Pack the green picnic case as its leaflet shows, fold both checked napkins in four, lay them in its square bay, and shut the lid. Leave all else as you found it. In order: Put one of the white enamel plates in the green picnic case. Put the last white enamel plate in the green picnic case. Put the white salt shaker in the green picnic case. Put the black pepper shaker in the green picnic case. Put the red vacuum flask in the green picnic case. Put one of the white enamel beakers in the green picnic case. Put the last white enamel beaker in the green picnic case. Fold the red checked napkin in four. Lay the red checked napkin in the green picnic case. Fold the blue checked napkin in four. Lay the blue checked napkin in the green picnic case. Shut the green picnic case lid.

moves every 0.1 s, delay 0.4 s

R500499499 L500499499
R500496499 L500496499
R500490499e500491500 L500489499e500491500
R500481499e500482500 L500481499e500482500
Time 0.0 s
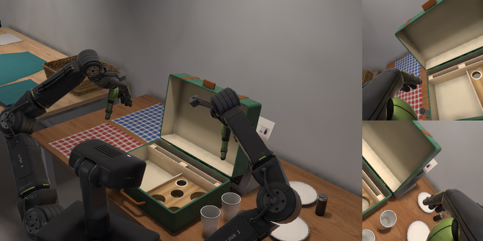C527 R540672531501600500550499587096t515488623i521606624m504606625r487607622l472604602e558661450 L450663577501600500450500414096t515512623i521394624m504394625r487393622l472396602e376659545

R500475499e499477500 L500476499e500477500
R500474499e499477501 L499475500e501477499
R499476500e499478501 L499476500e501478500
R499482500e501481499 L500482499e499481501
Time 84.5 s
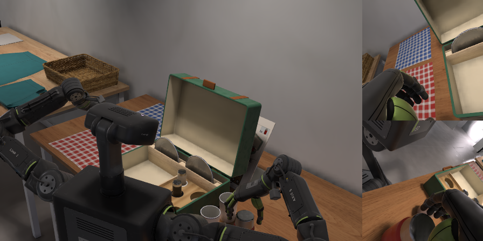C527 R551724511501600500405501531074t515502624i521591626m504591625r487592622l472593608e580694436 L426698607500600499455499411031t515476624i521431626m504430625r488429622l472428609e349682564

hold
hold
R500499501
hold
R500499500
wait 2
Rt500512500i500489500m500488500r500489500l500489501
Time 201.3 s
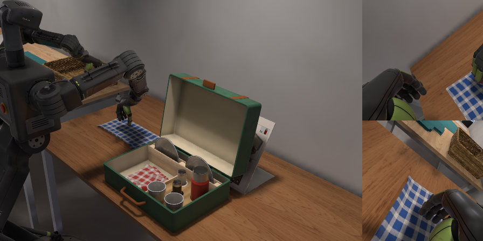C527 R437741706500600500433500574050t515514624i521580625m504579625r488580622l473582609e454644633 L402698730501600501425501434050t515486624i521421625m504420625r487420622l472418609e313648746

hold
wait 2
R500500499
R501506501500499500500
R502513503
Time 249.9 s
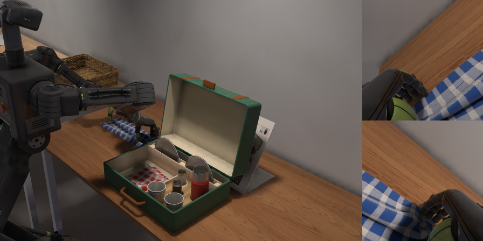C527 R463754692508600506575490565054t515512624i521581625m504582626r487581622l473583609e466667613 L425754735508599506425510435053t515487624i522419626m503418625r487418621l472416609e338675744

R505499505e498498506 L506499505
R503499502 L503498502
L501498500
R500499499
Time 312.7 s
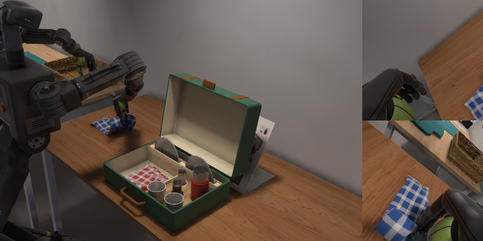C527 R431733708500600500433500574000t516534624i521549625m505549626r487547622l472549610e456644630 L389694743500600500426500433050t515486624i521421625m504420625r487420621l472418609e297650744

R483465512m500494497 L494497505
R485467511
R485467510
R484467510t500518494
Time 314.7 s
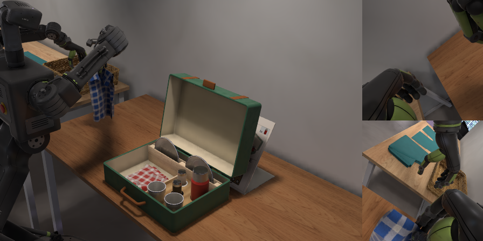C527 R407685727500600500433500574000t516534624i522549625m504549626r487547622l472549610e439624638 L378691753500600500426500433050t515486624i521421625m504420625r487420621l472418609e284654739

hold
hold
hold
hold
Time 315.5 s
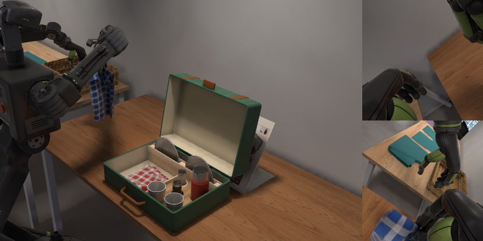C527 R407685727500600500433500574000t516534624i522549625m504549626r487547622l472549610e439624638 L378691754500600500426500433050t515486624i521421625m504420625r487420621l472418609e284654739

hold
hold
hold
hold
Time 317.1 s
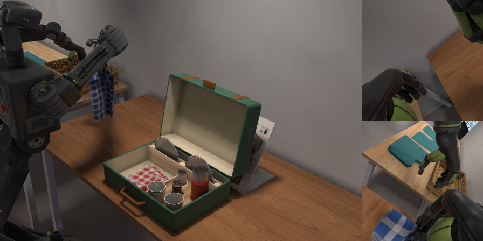C527 R407685727500600500433500574000t516534624i522549625m504549626r487547622l472549610e439624638 L378691753500600500426500433050t515486624i521421625m504420625r487420621l472418609e284654739

R501511480500489500500
R502516475499488500500
R504519472499490499500
R505521472499492498500
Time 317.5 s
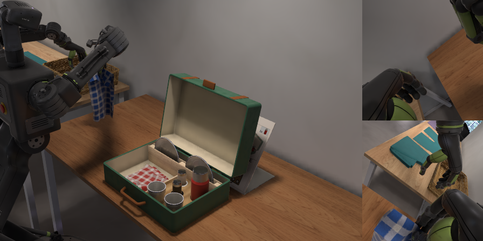C527 R407685725500600500431500572000t516534624i522549625m504549626r487547622l472549610e440624637 L378691754500600500426500433050t515486624i521421625m504420625r487420621l472418609e284654739

R506523472498494498500
R508525472498497497500
R512527472498500497500
R514529472498502497500
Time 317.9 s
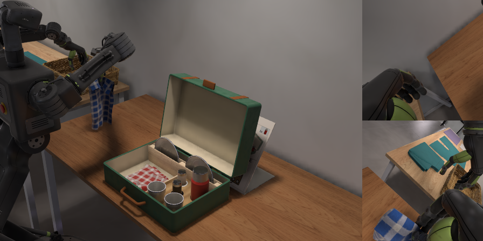C527 R408692717501600500421501562000t516534624i522549625m504549626r487547622l472549610e446627633 L378691753500600500426500433050t515486624i521421625m504420625r487420621l472418609e284654739

R516531472497503497500
R516532472497504497500
R517532473498505497500
R518532473498505497500
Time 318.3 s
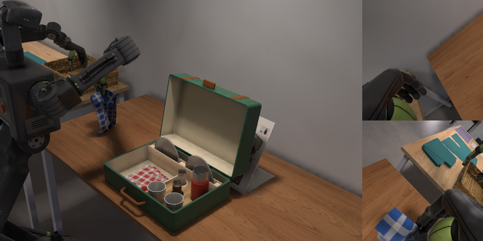C527 R412705704505600497419506558000t516534624i522549625m504549625r487547622l472549610e452628627 L378691753500600500426500433050t515486624i521421625m504420625r487420621l472418609e284654739

R520532473497505497500
R521531473497505497500
R521531474498505497500
R521530475498505497500
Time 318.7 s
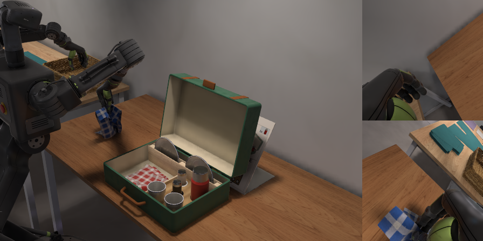C527 R420719692509599493423512563000t516534624i522549625m504549625r487547622l472549610e455630622 L378691753500600500426500433050t515486624i521421625m504420625r487420621l472418609e284654739

R521527476498505497500
R519524477498505498500e510512489
R516521480499504499500e512517486
R513519484500503500500e512519485
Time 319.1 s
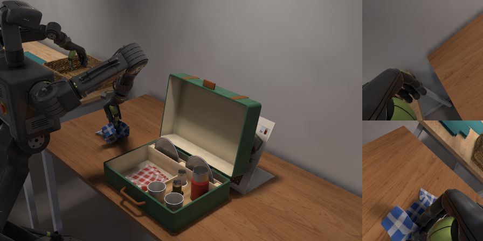C527 R428731682512599488428517567000t516534624i522549625m504549625r487547622l472549610e459632618 L378691753500600500426500433050t515486624i521421625m504420625r487420621l472418609e284654739

R509518489501502501500e511522487
R505518494502501501500e510524489
R502515497502500501500e507521493
R501510498e505515494
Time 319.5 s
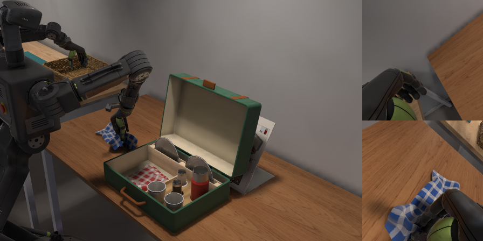C527 R437743672514598485434520572000t516534624i522549625m504549625r487547622l472549610e463637613 L378691753500600500426500433050t515486624i521421625m504420625r487420621l472418609e283654739

R500505499501500500500e502507498
hold
hold
hold
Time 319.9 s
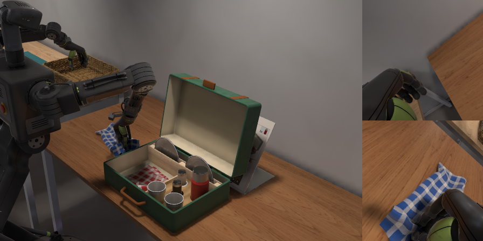C527 R439751670512598487434518573000t516534624i522549625m504549625r487547622l472549610e467647609 L378691753500600500426500433050t515486624i521421625m504420625r487420621l472418609e283654739

hold
hold
hold
R499499499
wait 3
Rt500515495i499493497m500498498r500503500l499502500
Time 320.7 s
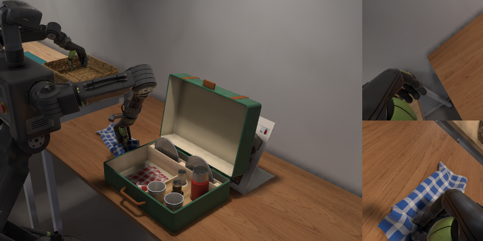C527 R439752670512598487434517573000t516534624i522549625m504549625r487547622l472549610e467648608 L378691753500600500426500433050t515486624i521421625m504420625r487420621l472418609e283654739

Rt499501499i500507501m499511501r499511501l498511502
Rt499485500i500524501m499526502r499529502l498524501
Rt499479501i500527500m500527500r499528500l500525500
Rt499481501i499520499m501517499r501518499l502516499
Rt500491500i499510499m501508499r501508498l502509499
Rr501503499l502506499
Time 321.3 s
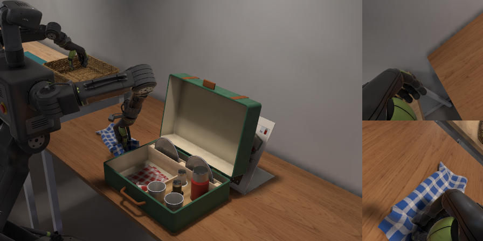C527 R439752670512598487434517573001t516536624i522551626m504552625r487551622l471553610e467648608 L378691753500600500426500433050t515486624i521421625m504420625r487420621l472418609e283654739

Rl501504499
hold
hold
hold
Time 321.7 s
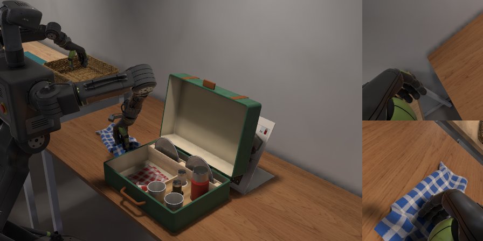C527 R439752670512598487434517573048t515515625i521578625m504578626r487579622l472578610e467648608 L378691753500600500426500433050t515486624i521421625m504420625r487420621l472418609e283654739

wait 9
R500496499501500501500
R500490499502501501500
R499483499502502502500e504499485
R499476500503502503500e505499479
R497476504504503504500e503497484
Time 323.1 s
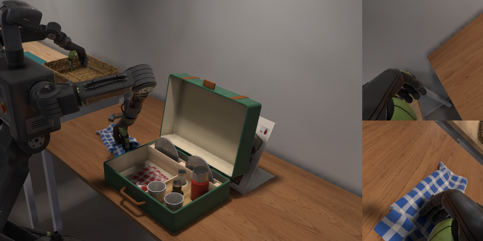C527 R439752670512598487434517573050t515514624i521579625m504580626r487580622l473582609e467648608 L378691753500600500426500433050t515486624i521421625m504420625r487420621l472418609e283654739

R494481512505505504500e500495496
R489487519505507503500e497497510
R487491525505508503500e495495517
R487494524504507503500
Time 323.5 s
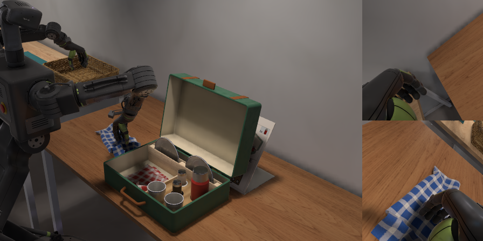C527 R438747671509599490435514575050t515514624i521579625m504580626r487580622l473582609e468647603 L378691754500600500426500433050t515486624i521421625m504420625r487420621l472418609e283654739

R490496518503506503500
R493497510503504502500
R497498503
hold
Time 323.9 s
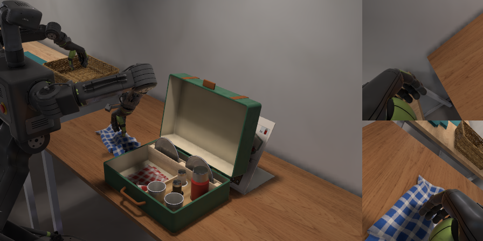C527 R434739679503600497442504581050t515514624i521579625m504580626r487580622l473582609e467645605 L378691753500600500426500433050t515486624i521421625m504420625r487420621l472418609e283654739

hold
hold
R500504500
R501511501
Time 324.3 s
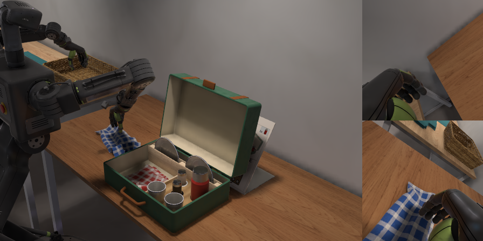C527 R431738685500600500447500585050t515514624i521579625m504580626r487580622l473582609e466643610 L378691754500600500426500433050t515486624i521421625m504420625r487420621l472418609e283654739

R502518501
R502521502500499500500
R501523503
R501523504
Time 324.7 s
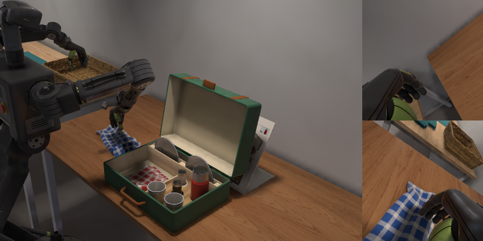C527 R431739685500600501447499585050t515514624i521579625m504580626r487580622l473582609e466644610 L378691753500600500426500433050t515486624i521421625m504420625r487420621l472418609e283654739

R501522503
R501519502
R501515501500499500500
R501509500
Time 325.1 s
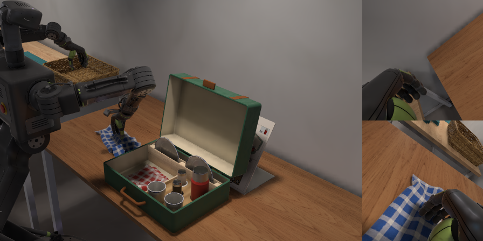C527 R432749687500600500446500584050t515514624i521579625m504580626r487580622l473582609e466652613 L378691753500600500426500433050t515486624i521421625m504420625r487420621l472418609e283654739

R501507498t499502500
R501505497t498503500m499502500
hold
R501504498t498503500m499502501
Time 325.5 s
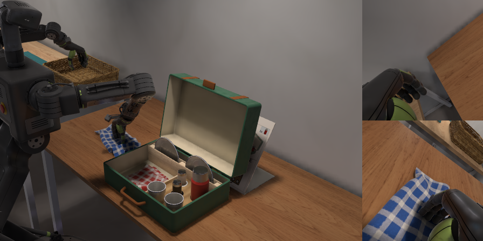C527 R432755688500600500446500584051t516512624i521579625m505578625r487580622l473582609e466659615 L378690753500600500426500433050t515486624i521421625m504420625r487420621l472418609e283654739

Rt497504500
Ri501500500
hold
Rt498503500m500502501
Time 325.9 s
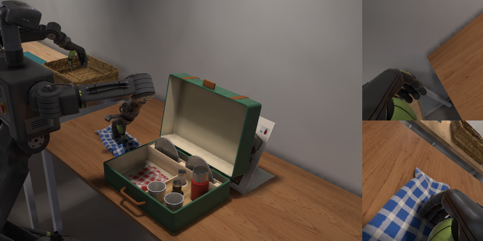C527 R432755688500600500446500584051t516513624i521580625m504579625r487580622l473582609e466659615 L378691753500600500426500433050t515486624i521421625m504420625r487420621l472418609e284654739

hold
R500503497t499506500i500495500m500496501r500495500l500496500
Rt500505500
Rt500505500i499495500m500495500r500495500l500496500
Rt500505500i500495500m500495500r500495500l500496500
Ri500495500m500495500r500495500l500495500
Ri500495500m500495500r500495500l500496500
Rt500505500i500495500m500495500r500495500l500495500
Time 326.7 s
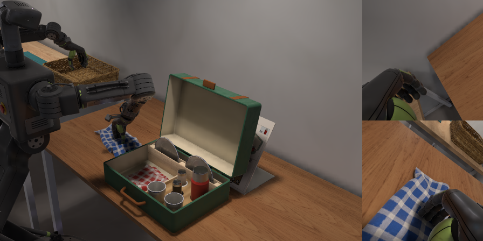C527 R432755689500600500446500584046t515516624i522577625m504577625r487577622l473580609e466659615 L378691754500600500426500433050t515486624i521421625m504420625r487420621l472418609e284654739

Rt500506500i500495500m500495500r500495500l500495500
Ri500495500m500495500r500495500l500495500
Rt500507500i500495500m500495500r500495500l500495500
Rt500508499i500495500m500495500r500495500l500495500
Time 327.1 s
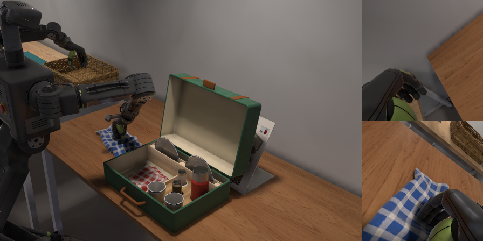C527 R432755688500600500446500584037t515518625i521570625m504571625r487570622l472574609e466659615 L378691753500600500426500433050t515486624i521421625m504420625r487420621l472418609e284654739

R499503498t500505499i500495500m500495500r500495500l500495500
Rt501502499i500495500m500495500r500495500l500495500
Ri500495500m500495500r500495500l500494500
Ri500495500m500495500r500495500l500494500
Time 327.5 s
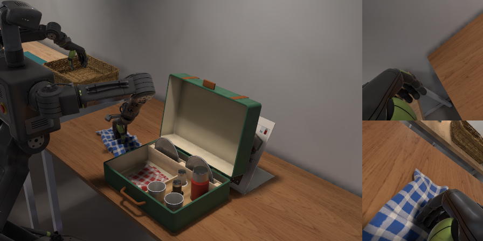C527 R433755688500600500446500584029t515520625i521564625m504565625r487564622l472567609e466659615 L378691753500600500426500433050t515486624i521421625m504420625r487420621l472418609e284654739

Ri500494500m500495500r500495500l500494500
Ri500494500m500495500r500495500l500494500
R500504496i500494499m500495500r500495500l501494500
Ri500493499m500495500r500494500l501494500
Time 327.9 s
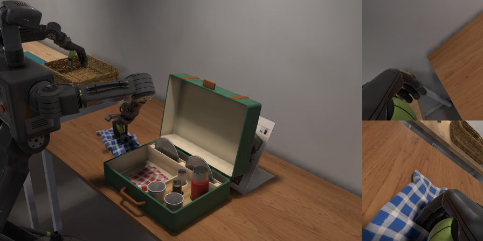C527 R432755689500600500446500584020t515523624i521558626m504558625r487557622l472560609e466659615 L378691754500600500426500433050t515486624i521421625m504420625r487420621l472418609e284654739

Rm500495500
Rt500504500i499500500m500501500
R500504496t500510499i499498499m500500499
Rt501517497i499495498m500498499
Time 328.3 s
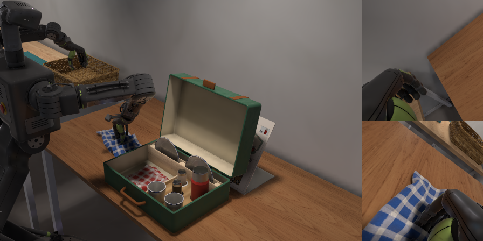C527 R432755689500600501446499584014t515523624i521552626m504552625r487551622l472553610e466659615 L378691753500600500426500433050t515486624i521421625m504420625r487420621l472418609e284654739

Rt501520496i499492497m500495499
R499503498t501516496m500496499
Rt501516496i500492497m500496499
Rt501516495i500491496m501495498
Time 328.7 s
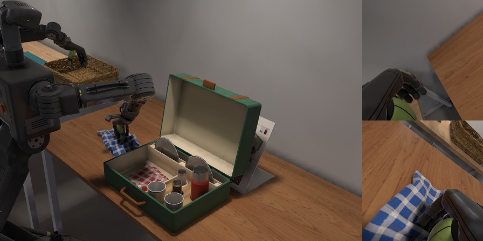C527 R432755689500600500446500584008t515525624i521548625m504550625r487547622l473549610e466659615 L378691753500600500426500433050t515486624i521421625m504420625r487420621l472418609e284654739

Rt501517495
hold
hold
Rt501517495
